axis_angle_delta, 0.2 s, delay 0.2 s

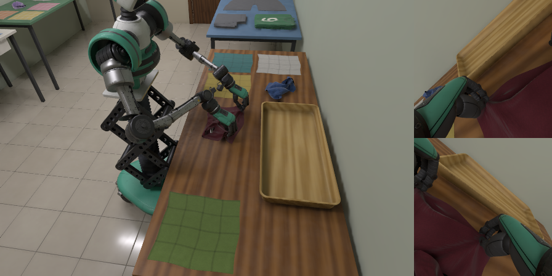R 469 -124 815, 3 0 -100, 100 -9 3, 0, tips 16 51 120, 24 60 125, 4 57 124, -13 54 122, -27 56 109. L 513 73 812, 3 0 -100, -100 9 -3, 0, tips 16 -53 119, 24 -56 125, 4 -51 122, -13 -51 122, -28 -53 109. Base. Camera 566 -1150 1680, -14 74 -66, 99 16 -3

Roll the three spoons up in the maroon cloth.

right position: 1.9 0.0 0.0; rotation: 0.01 -0.03 1.00 3.3; thumb: 0.3 1.9 -1.1; index: -0.4 -1.9 -0.8; middle: 0.0 -0.5 -0.2; ring: 0.0 0.0 0.0; little: 0.0 0.0 0.0
left position: 0.8 0.3 0.0; rotation: 0.10 -0.04 0.99 3.0; thumb: 0.3 -1.8 -1.1; index: -0.4 1.7 -0.8; middle: 0.0 0.4 -0.2; ring: 0.0 0.0 0.0; little: 0.0 0.0 0.0
